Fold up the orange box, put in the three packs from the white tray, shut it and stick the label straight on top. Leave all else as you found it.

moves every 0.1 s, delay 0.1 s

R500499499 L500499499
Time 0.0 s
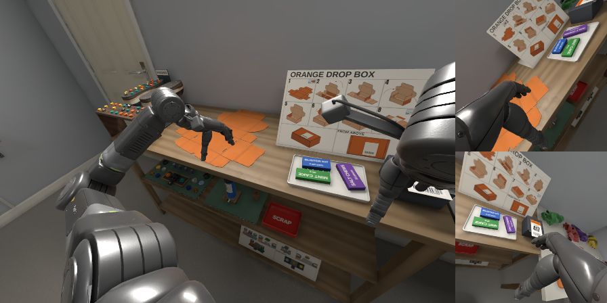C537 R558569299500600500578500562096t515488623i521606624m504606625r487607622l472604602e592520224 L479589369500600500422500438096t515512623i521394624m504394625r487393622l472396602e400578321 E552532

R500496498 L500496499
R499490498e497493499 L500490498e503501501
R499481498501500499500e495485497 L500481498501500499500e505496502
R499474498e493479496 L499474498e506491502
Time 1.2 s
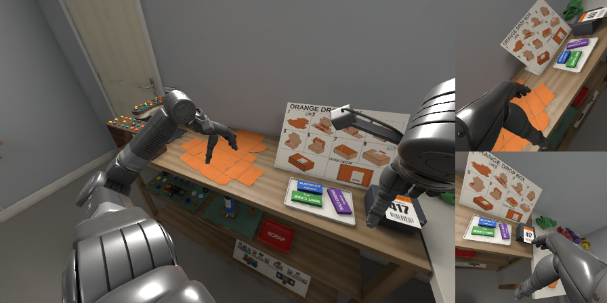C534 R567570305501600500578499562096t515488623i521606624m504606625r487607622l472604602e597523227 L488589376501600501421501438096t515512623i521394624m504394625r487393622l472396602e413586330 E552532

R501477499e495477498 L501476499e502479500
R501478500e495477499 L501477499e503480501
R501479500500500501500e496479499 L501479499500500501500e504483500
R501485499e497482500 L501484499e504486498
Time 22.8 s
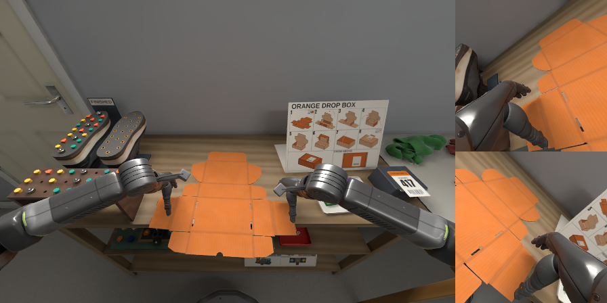C542 R547634330499599484484516597096t515488623i521606624m504606626r487607622l472604602e619591272 L450634335506599485511484402096t515512623i521394624m504394625r487393622l472396602e382589277 E500542

hold
hold
hold
L500500500
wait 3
Rt520511500i501509496m500516495r498516493l497506496
Ri502507497m500518495r497517493l496505497
Rt517508499i503507497m501517494r497516492l495504497
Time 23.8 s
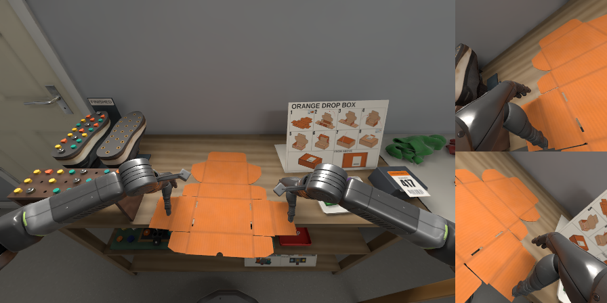C542 R547634330499599484484516597096t527494624i522609623m504616623r486616618l470607601e618591272 L450634335506599485511484402096t515512623i521394624m504394625r487393622l472396602e382589277 E500542

Rt512502498i502507496m501517491r498515490l496504497
Rt510500498i501507496m500516490r498515489l497505496
Rt510500498i501507496m500513492r498514489
Rt511500497i501507496m500508495r499510491l499505496
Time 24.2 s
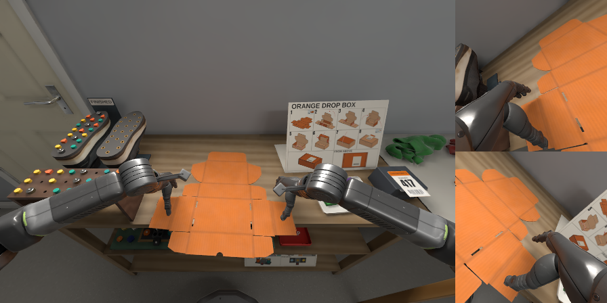C542 R547634330499599484484516597096t543498622i524614621m504638612r483636605l466611598e618591272 L450634335506599485511484402096t515512623i521394624m504394625r487393622l472396602e382589277 E500542

Rt511501497i501507496m500505497r499506494l499505496
Rt509501497i501507496m500505497l499505496
Rt504499499i500507496m500504498l498504496
Rt503497499i500507496m500504498l498504496
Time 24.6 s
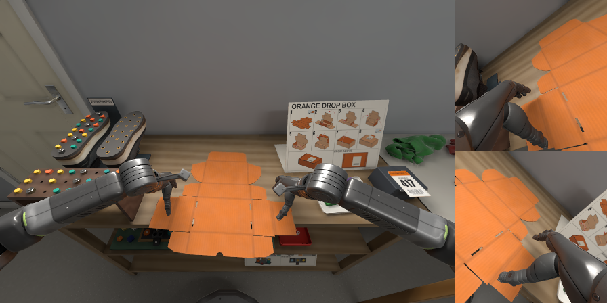C542 R547634330499599484484516597096t556498618i525619618m504646608r482644598l465616594e618591272 L450634335506599485511484402096t515512623i521394624m504394625r487393622l472396602e382589277 E500542

Rt503497498i500507495m500504497l498504495
Rt503499498i501506495m500505496l499504495
Rt503500498i501506495m500504496l499504495 Lt501511496i501491496m500486497r498483493l497494496
Rt504500499i501506495 Lt502518492i502493497m500482495r497483493l496495497
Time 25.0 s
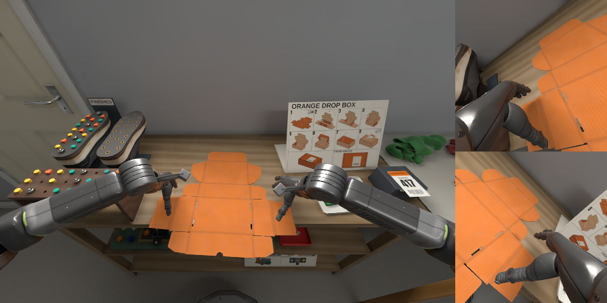C542 R547634330499599484484516597096t560495616i525625614m504652603r482644598l463619591e618591272 L450634335506599485511484402096t515513623i521394624m504393625r487392621l472395602e382589277 E500542

Rt504499499i501506495m500501499 Lt502517492i503493497m500483494r497484492l495496497
Rt504499499i501506495l498504495 Li502493497m501483492r498485490l496496497
Rt505500498i501506495 Li501493497m500484491r498485489l497495496
Rt506502497i500506495l498504495 Li501493496m500487492r498486488
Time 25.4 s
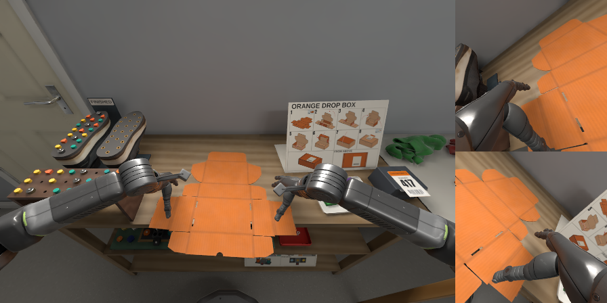C542 R547634330499599484484516597096t565495615i525628612m504653602r482644598l462622587e618591272 L450634335506599485511484402096t518526617i524385620m504368617r484368609l467391599e382589277 E500542

Rt507503497i500506495l499503496 Li501493496m500491494r499490490l499495496
Rt506503497i500506495 Li501493496m500494497l499495496
Rt505501497i501506494 Li500493496m500495498l499495496
Rt506501497i501506495 Li500494495m500496497l498496496
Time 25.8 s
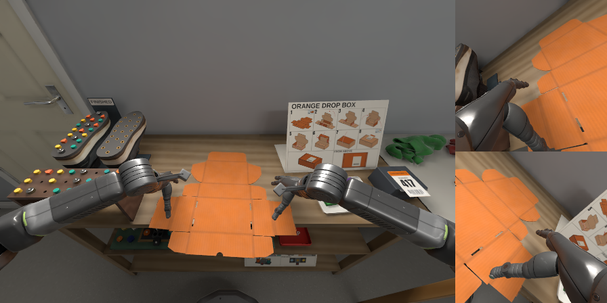C542 R547634330499599484484516597096t573497611i526634607m504653602r482644598l461624584e618591272 L450634335506599485511484402096t518527617i525378616m504356609r483356598l465385594e382589277 E500542

Rt505500497i501506494 Li500494495m500495496l498496496
Rt505501497i501505494 Li501494495m500495496l498496495
Rt507502495i500505494 Li501494495l499496495
R501499500500499500500i500505494 L501499499500501500500i501494495m500497497l499496495
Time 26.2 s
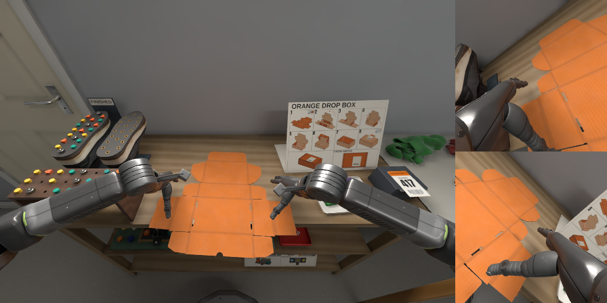C542 R547634330499599484484516597096t580498607i527640602m504653602r482644598l461624584e618591272 L450634335506599485511484402096t518527617i525374614m504349604r483356597l463381591e382589277 E500542

R505499505502493503500t505502496 L508500495501507500500i501494495
R510498510504487506500t505501496i501505494 L516501489501514500500i501494495m500498498l498496495
R515498514506481508500 L523503484502520500500i501494495l498496495
R516499516506478510500t504501497i500501499 L526503482502523500500i500494495
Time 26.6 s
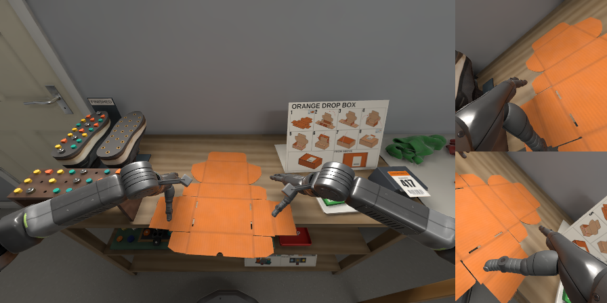C542 R549634332496599487472512595096t587500601i527645595m504653602r482644598l461624584e621589269 L454635333504599485499485401096t518528616i526371611m504347602r483356597l463379588e382589277 E500542

R517499518507477511500t504501496 L528504481502525500500i500494495l499496495
R518498518507477511500t505501496 L528504481502525500500i500494495
R518498519508477510500t504501496 L528504481502525499500i501494494
R518498519508477510500t504502496 L527504481502525499500i501495494
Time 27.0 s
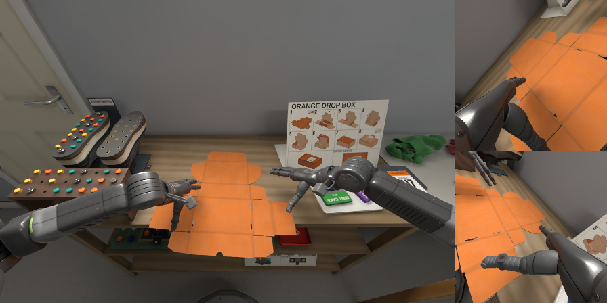C542 R555634340485599492443498582096t593502597i527645595m504653602r482644598l461624584e626583264 L464637326499599488466488407096t518528616i526364606m504347602r483356597l461375583e383591278 E500542

R517498519507478510500t505503495 L527504481502525499500i501495494
R517498519507477511500t507499492 L527504481502525500500i501495494
R516498519507477511500t510499488 L527504482502524500500i500495494
R516500519508476510500t512501484 L527505482502524500500i500495494l500501500e510502511
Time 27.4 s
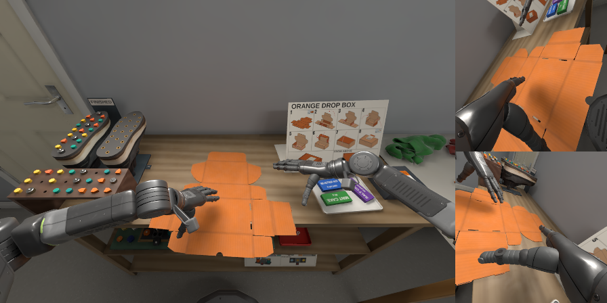C542 R562633348473596495423481560096t600503589i527645595m504653602r482644598l461625583e624585266 L475639318495600492437491423096t518528616i526361603m504347602r483356597l461375583e386593280 E500542

R514506520507479509500t512504482 L524509483502522499500i500495494
R511515521506483507500t510509483 L520514485502519499500i501495494l500501501
R506523518503490504500t507510484 L512521490501512499500i501495494
R502524514t505509487 L505523495i501495494
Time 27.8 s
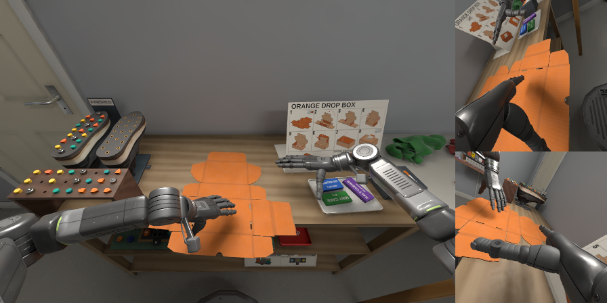C542 R566637356462593495413467536096t615509567i527645595m504653602r482644598l461625583e615592275 L484643312494600496417493444096t518528616i527358599m504347602r483355597l461376584e390594283 E500542

R501517507t503505491 L499516498i500497496l500501501
Li500499499
R500500499501500500500t501503496 Li500501501
Rt501504497 Li500502502
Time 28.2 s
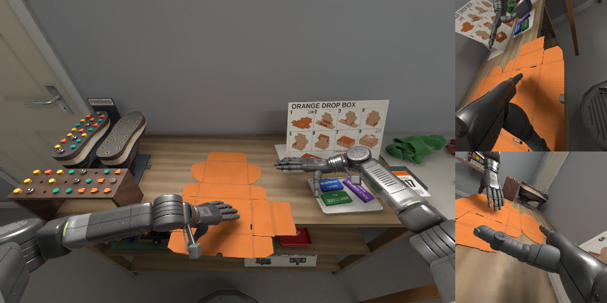C542 R567643359462592495412466535096t619516556i527645595m504653602r482644598l461625583e609595281 L485649312494600496416493446096t518528616i527354594m504347602r483355597l462377585e391597282 E500542

R499499499500500500500t500506498 Li500502502
R499502500t500507499 L500503501
R498507499499500500500t499506499 L500508501500499500500
R497512499498500501500t500505498 L500510500502499500500
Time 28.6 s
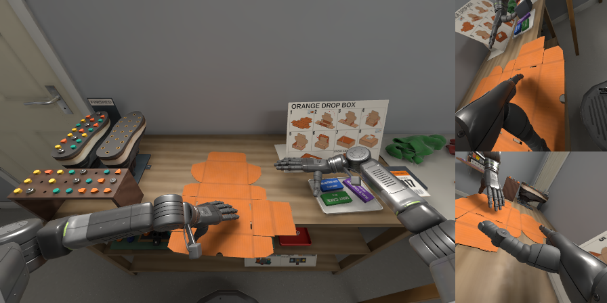C542 R567644359462592495412466534096t619524553i527645595m504653602r482644598l461625583e609595281 L485649312494600496416493445096t518528616i527356597m504347602r483355597l462377585e391597282 E500542

R496515498497500501500t500503497 L500506499506499499500
R496515499498500501500 L499503498510500498500
R496515498498500501500t500502497 L499503497513500498500t499504497
R496514498498500501500t501502497 L499505497514500499500t500504497
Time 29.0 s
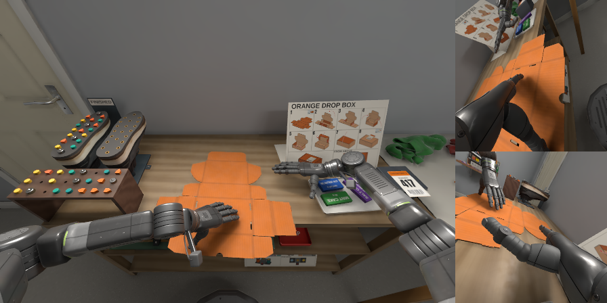C542 R566650358461592492413466535096t619528550i527645595m504653602r482644598l461625583e606597282 L485652312496600505417499444096t518529615i527357597m504347602r483355597l462377585e390600279 E500542

R496514498498500501500t501501497 L500505497516501500500
R497514499498500501500t501501497 L499504498516500500500t499501499
R496515499498500501500t500502497 L499504498516500500500t495498501
R491512502498500501500t500502497e490501509 L499503498512500500500t491496501
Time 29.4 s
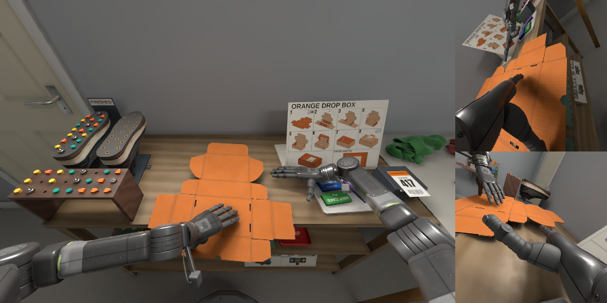C542 R564656358459590489414465537096t620530546i527645595m504653602r482644598l461625583e602600284 L485654312496597525417511445096t516533612i527357597m504347602r483355597l462377585e389604273 E500542

R480508507t500502497e487500510 Lt490494502
R469503510t500501497 Lt493496501
R460501510 Lt500499501
R457500509 Lt503501500
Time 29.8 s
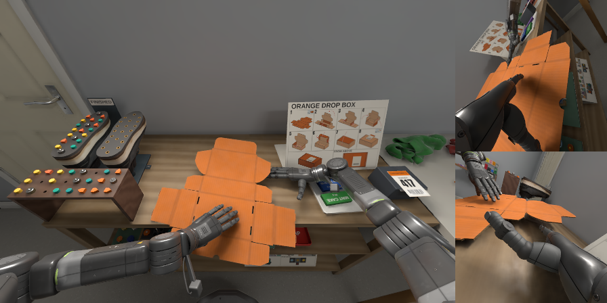C542 R556659360458590487414465537096t620532542i527645595m504653602r482644598l461625583e597600288 L485654312496594533417515447096t506529613i527357597m504347602r483355597l462377585e389607269 E500542

R455500509
R460499508 L500499500499500500500t500499500
R470499506i501501498 L500498500495500500500
R483499503 L500497501490500500500t503501501
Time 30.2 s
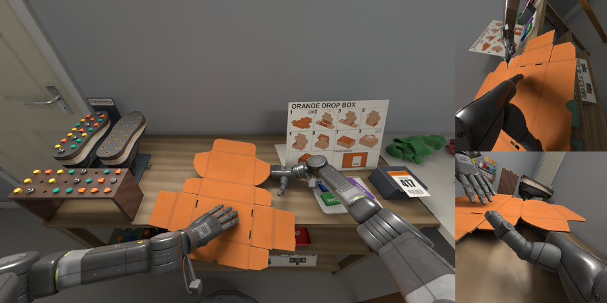C542 R540659364458590487414465537096t620532542i527645595m504653602r482644598l461625583e590603291 L485654312496595532417514446096t509530613i527357597m504347602r483355597l462377585e390607269 E500542

Ri500501499 L500496501486500501500t506502500
Ri500502497 L500495502485499502500t505503499e504486522
Ri500503495 L501495501485499502500m500500501
R500499499i500504493 L501496501486500502500t501501500m500501502
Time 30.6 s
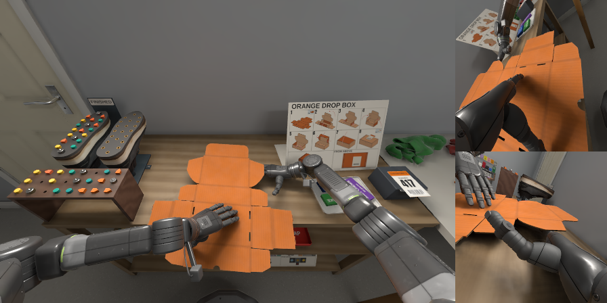C542 R537660364458590487414465537096t620532542i527645596m504653602r482644598l461625583e588603292 L485653312494599514417503444096t514531614i527357597m505346601r483355597l462377585e390603275 E500542

L500497501486500503500m500502503
L500498500487499504500m500502502
Ri501504493 L500499500488499506500m500499498
L500501500491500506500m500495493
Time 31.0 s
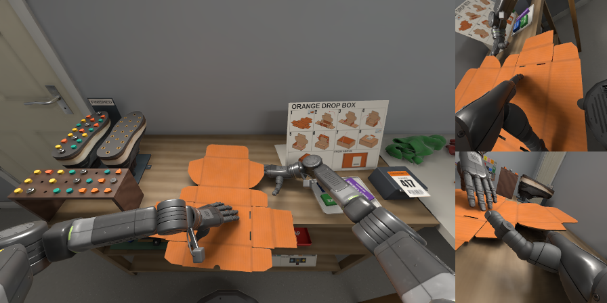C542 R537660364458590487414465537096t620532542i527647593m504653602r482644598l461625583e588603292 L486652312492600498417492445096t515528616i527357597m505345601r483355597l462377585e392599281 E500542

Ri502504493 Lm500495493
Ri502504493 Lm499495493
Ri502504493 Lm499496493r500501502
Ri501504493 Lm499497495r499502504
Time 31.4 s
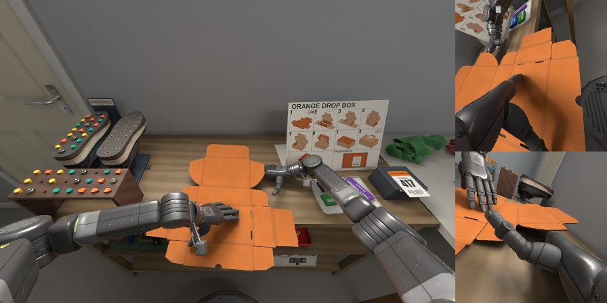C542 R537660364458590487414465537096t620532542i528649589m504653602r482644598l461625583e588603292 L485652312488599493417486445096t515528616i527356597m504340593r483354595l462377585e394598284 E500542

Ri500503495 Lm499502503r499504506
Ri499502497 Lt519498501m500508511r499507508
Ri498499501 Lt522488505m501508511r499503504
Ri497496507 Lt522487504m501510512r499500500
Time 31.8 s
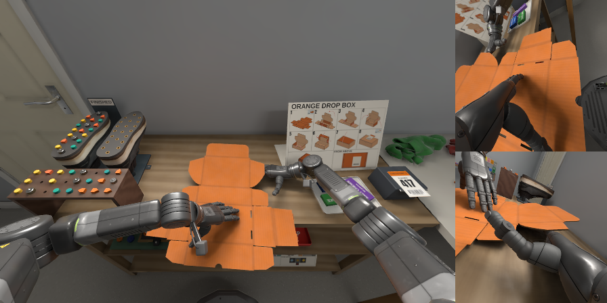C542 R537660364458590487414465537096t620532542i528651586m504653602r482644598l461625583e588603292 L485651313489599493417487445096t526525618i527356597m504342595r482355598l462377585e394598284 E500542

Ri498491512 Lt520490500m502513515r499497495
Ri499488514 Lt519495497m502513515r499496493
Ri501487513 L498503497t517498495m503514514r499495493
Ri502490509 Lt514498495m502514514r500496494
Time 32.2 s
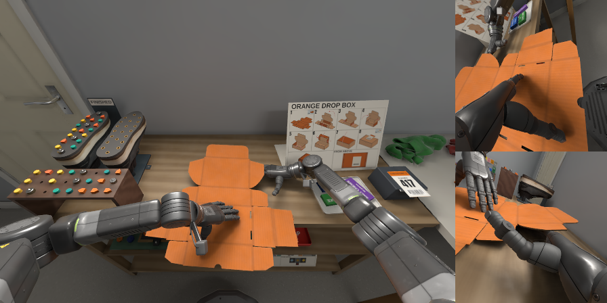C542 R537660364458590487414465537096t620532542i525639601m504653602r482644598l461625583e588603292 L486651313489599493417487445096t552514618i527356597m505345600r481353596l462377585e394598284 E500542

Ri504499501 Lt513498495m501513513r501499499
Ri504509492 Lt511498496m499512512r501504505
Ri502512487 Lt511499495m498511511r501505506
Ri499512486 Lt513498493m497510510
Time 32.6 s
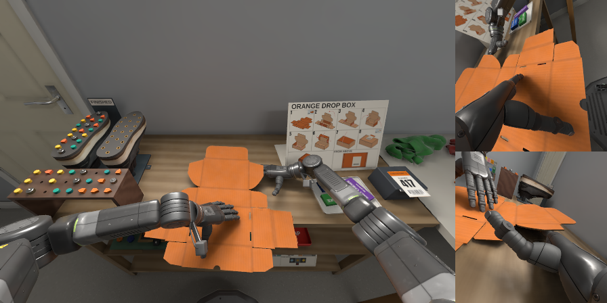C542 R537660364458590487414465537096t620532542i529640601m504653602r482644598l461625583e588603292 L486651313490599494417488445096t569512612i527356597m505348603r482353595l462377585e394598284 E500542

Ri495505493 Lt515497491m496509509
Ri494505493 Lt515496489m496508507
Ri495504493 Lt515496488m497506505
Ri499504493 L497510498500498500500t512496489m498505504
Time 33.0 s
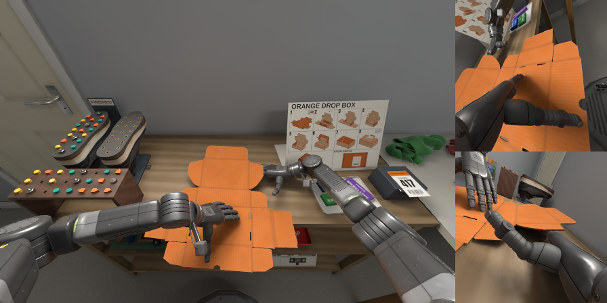C542 R537660364458590487414465537096t620532542i524647592m504653602r482644598l461625583e588603292 L486651312490599494417488446096t587508600i527356597m503347603r482355598l462377585e394598284 E500542

Ri504504493 L498518496504496494500t510496491m499504504
R497496495501500499500i509504494 L499524495507494490500t509496491m500504505
R493490487503500498500i512503494 L499525494509494489500t508496491m501505507
R488486478505500497500i511501497e530502477 L501525495509494489500t510495488m502505507
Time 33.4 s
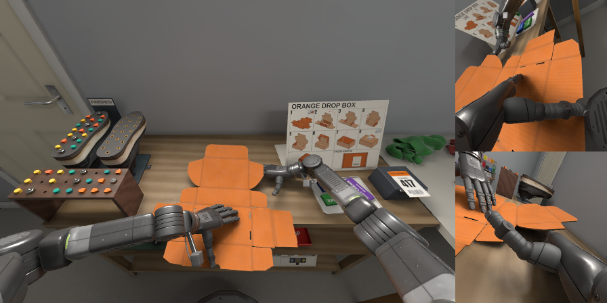C542 R536659363459590488414466537096t620532542i528651587m504653602r482644598l461625583e589603292 L487656312502600502419502441096t601503587i527356597m504344599r483355597l462377585e391601278 E500542

R487482473506500496500i507496505 L502526495509495489500t509494488m502506508
R488480472507497496500i499492512 L503527496508495489500t508494488i499501502m502510512r499502503
R490476473507492495500i491490514 L504527497508495489500t508493485i499503503r499503505
R493476474508488494500i486489513 L503525497505496493500t507494485i499505506m501507509r499506507
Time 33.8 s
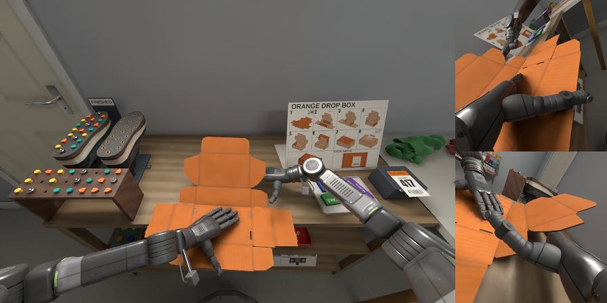C542 R532653354464593495411468533096t620532542i533645594m504653602r482644598l461625583e600603283 L489662312521596518426528439096t613495571i527355595m505343598r483353595l461377585e388608264 E500542

R497478475507485493500i487493506 L501520497501497499500t506494487i499503503m500504505r499508509
R499484474503486493500i490499500 L499515498t503496491i499505506m500501501r498501502
R499489471497489493500i500506493 Lt502495494i500505505m500497496r497496494
R499494470491493494500i511508492 Lt500495497i500506506m500495492r498495493
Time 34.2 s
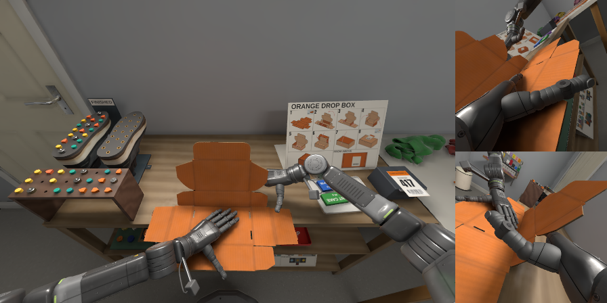C542 R531645344473596495405474515096t620532542i515638602m504653602r482644598l461625583e607599281 L490665312528593525430538439096t620489552i526355594m504344598r482353595l461377585e389614254 E500542

R499498472485496494500i513507492 Lt500495499i501508508m501495493r499496493l499501501
R499501476482498495500i514506491e500494507
R498503478481498495500i513504493 L498509499496500504500t503491484i501507509m500504506r502504505l498504505
R499504479482497494500i513501497 Lt503491483i501506508m500508510r503503504l497507508
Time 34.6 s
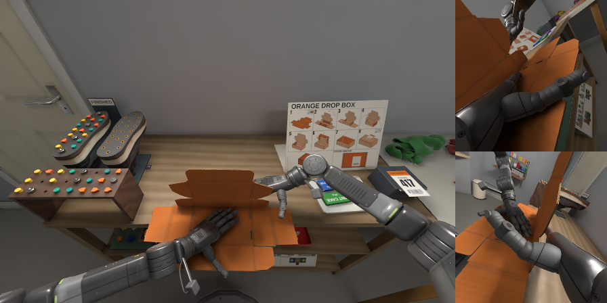C542 R532644333480595476403483515096t620532542i527646593m504653602r482644598l461625583e609596281 L490665312527593525430537439096t621482550i527353591m505339591r481350590l461375582e389613254 E500542

R498504478482495493500i510498502 Lt502491482i502506508r503501502l497509509
R499506481491495491500i504495507 Lt500493487i502507510m500506508r503498497l497509509
R499507484503496490500i497496506 Lt500498496i502509510m499512513r503496493
R500506489513496490500i490493509 Lt500501502i502511512m499513514l498507507
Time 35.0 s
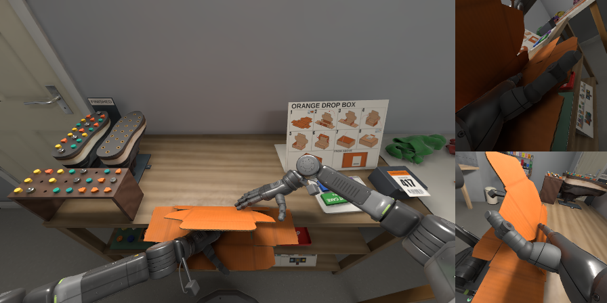C542 R532646324491591459401496513096t620532542i534645594m504653602r482644598l461625583e607595284 L490665312528593525430537439096t624471527i527354594m504343597r483352594l460377586e389613254 E500542

R500507492517497491500i486491510 Lt500502505i504505506m499513514r500495493l498505504
R500510493517497491500i486490511 Lt500502503i505499498m500514514r499495493l499501500
R500513494516498491500i488490511 Li506496494r498496493l500499498
R500514494514498490500i495491510m502499501 Li506496493m501514514r496496493l500499498
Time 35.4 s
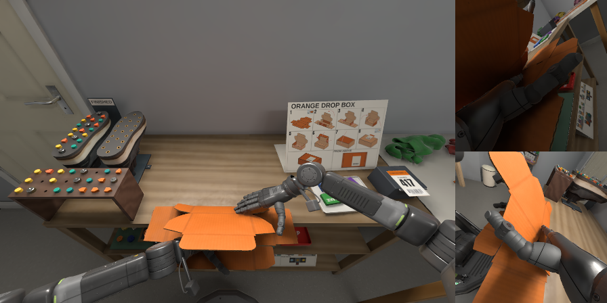C542 R532647322498598481401500510096t620532542i521647592m502654601r482644598l461625583e612593280 L490665312528593525430538439096t624473532i527354594m504344599r484353596l459378586e389614255 E500542

R500516495512498490500i504494508m506498502 Li506496493m501514514r495497494l501499499
R500517496508498490500i512496506m509498503 Li503496493m502513515r495501500l502501502
Ri513498503m511497503 Li500496493m503513515r494505505l502503505
R500514496i513497504m512495505 L498507501i496498498m504513515r494507509
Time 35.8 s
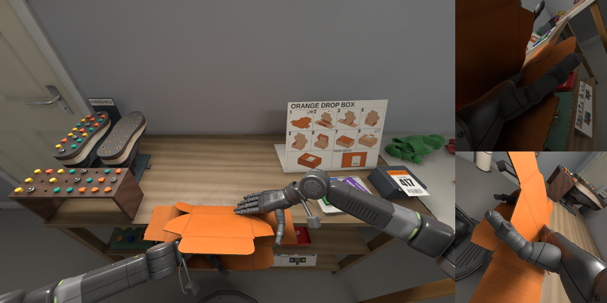C542 R532648323500600497401500512096t620532542i521650588m504655600r482644598l461625583e615592276 L490666312528593525430537439096t624473532i532350588m503341595r483352592l459375582e389614255 E500542

Ri512495507 Li496503504m506513515r493505507l503506508
Ri512494507m507492508 Li497505508m506513515r493505507l504506507
Ri512493509m503491509 Li499506508m507514514r493509509l503502503
Ri512491511m500490511 Li499504506m507512513r492507507l502498497
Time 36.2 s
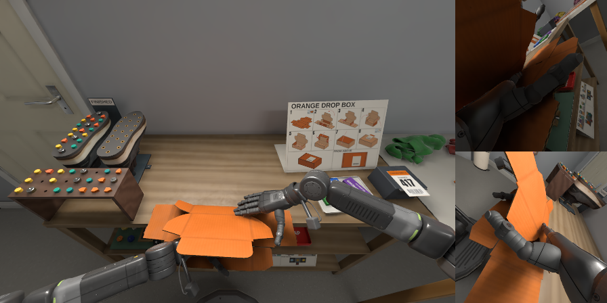C542 R532648323500600497401501513096t620532542i526650588m508655599r482644598l461625583e615592276 L490665312528592526430538440096t624473532i527353592m504344599r483354597l460378586e389614254 E500542

Ri512491512m497488513 Li500504505m507510511r491505504l502496495
Ri512490512m494487513 Li500505505m507512512r490503502l500496495
Ri511489513m492487513 Li500502503m507511511r489502501l499496495
Ri511487514m492488511 Li500504505m508510511r489503501l497497495
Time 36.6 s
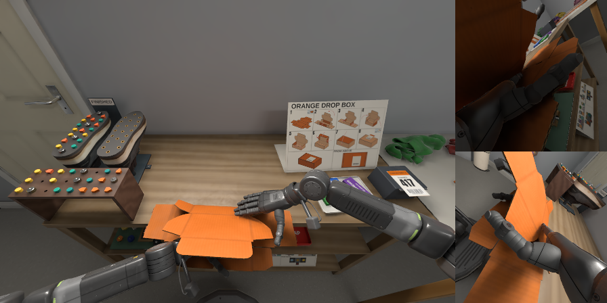C542 R532648323500600497401500513096t620532542i526649589m504652603r482644598l461625583e615592276 L490665312528592526430538440096t624473532i527354593m504343598r483354596l462376584e389614254 E500542

Ri511487514m496491508 Li500507508m508513514l496497495
Ri511487514m501496503 Li501503503r488504502l495497495
Rm507502498 Li502499498r489506505l494497495
Rm512505494 Li504496493m509514514r490507507l494498495
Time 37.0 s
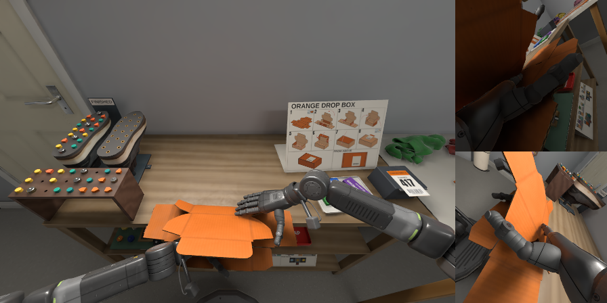C542 R532648323500600497401500513096t620532542i526649590m500649606r482644598l461625583e615592276 L490665312529592525430538439096t624473532i526354593m503343598r482354595l460375583e389614254 E500542

Ri511487514m514507491 Lm510514514r491509509l494498495
Ri511487514m514508489 Li505496493m511514514r492510510l494499496
Ri510487514m512505492 Li501498496m512514514r493511511l496500499
Ri511487514m504501499 Li498500501m513514514r494512512l497500500
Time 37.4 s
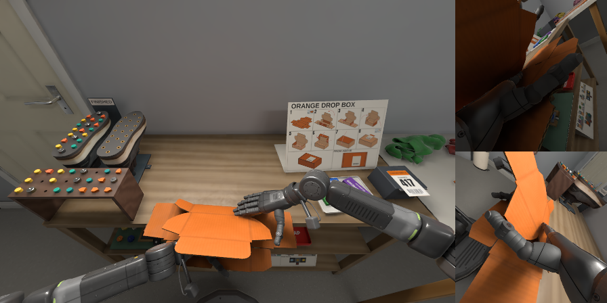C542 R532648323500600496401501514096t620532542i527651587m512658595r482644598l461625583e615593276 L490665312528592526430538440096t624473532i530351590m503343598r481353595l459377583e389614254 E500542

Rm493495508 Li497502503m513514514r495513513l499501502
Rm486492511 Li498502503m513514514r495513512l500502503
Rm486487515 Li499504505m512515514r495511510l501501502
Rm486488512 Lm511514513r494509508l501500501
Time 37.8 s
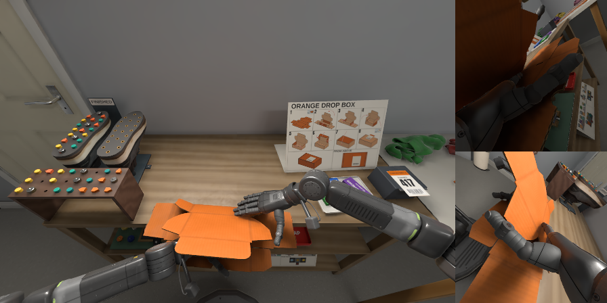C542 R532648323501600496401501513096t620532542i527650587m503655601r482644598l461625583e615593276 L490665312528592527430539440096t624473532i528353593m506345600r483355598l460378586e389614254 E500542

Rm492492507 Li499503503m509513512r493508507l501499499
Rm500498502 Li499504503m508513512r491508506l500498497
Ri511488514m511505495 Li498505505m506514513r490507506l500496495
Rm514506493 Li497506507m505514514r489507506l499496495
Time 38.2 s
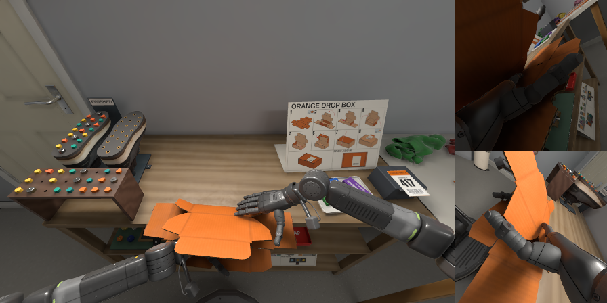C542 R532648323501600496401501513096t620532542i527650587m495649607r482644598l461625583e615593276 L490665312529592527431539440096t624473532i527356595m506345600r484356598l461378586e389614253 E500542

Rm514505493 Li497507508m504514514r488506505l498496495
Ri508488515m514506491 Li498505507m503514514r488506505l497497495
Ri507488515m514504493 Li500505507l496497495
Ri505488515m510502498 Li501506507m505513513r490505504
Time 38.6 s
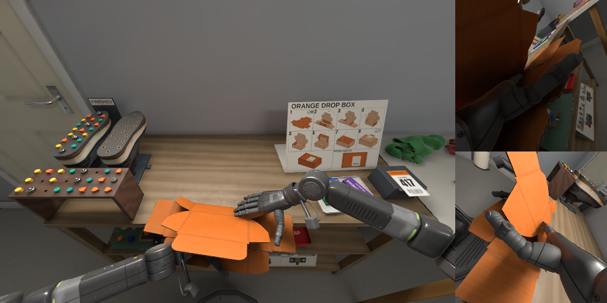C542 R532649323501600496401502513096t620532542i529652585m509656597r482644598l461625583e615593276 L490665312530592526430539440096t624473532i525355596m503346601r481356598l460377585e389614254 E500542

Ri504489515m502496507 Li504505506r491505504
R501508497497496494500i502489515m494495507 Li506501501m507513513r492504504
R501504500492496497500i501489515m489488514 Li508499498m508513513r494504503l498497495
R502501505488496500500i502489515m486487514 Li509496494m509513513r495504504l498497495
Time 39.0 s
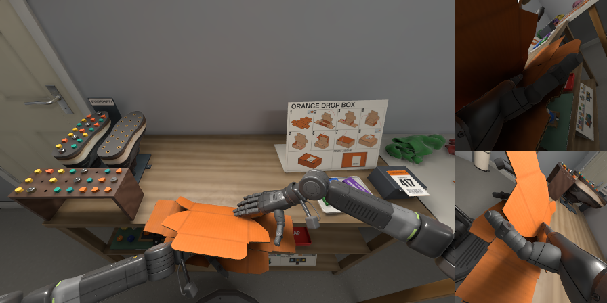C542 R532648322500600494401501513096t620532542i527651587m508656599r482644598l461625583e615593276 L490665312530592526430539441096t624473532i526355595m504345600r481355597l460376584e389613254 E500542

R502498510488497504500i503488515m487486513 Li508496494m509513513r495503502l498497495
R503497513491499506500i503488514m494496503 Li503496493r494505504l499497495
R503495516494500507500m504505494 Li496500500m505513513l500496495
R502495518498501507500i499492508m509509492 Li493505507m503513513r493508508l501496495
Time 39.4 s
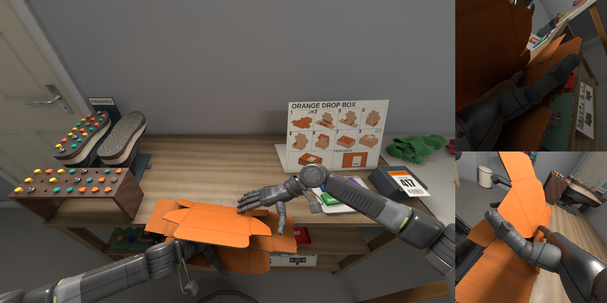C542 R532646325491598480401493512096t620532542i529642599m494645610r482644598l461625583e613594278 L490665312529592526430538440096t624473532i534351588m507344599r483353595l459375583e389613254 E500542

R501496522502501507500i497497503m508507494 Lm500513514r494510510l501496495
R500499522505501506500i494502497e496501503 Li497504505m498514514r494508509l501500500
R500501522507501506500i494506492m502501499 Li497505506m497514514r495506507l500503504
R500503519507501505500i495507491m501501498 Li496507508m497514514r497505507l500505507
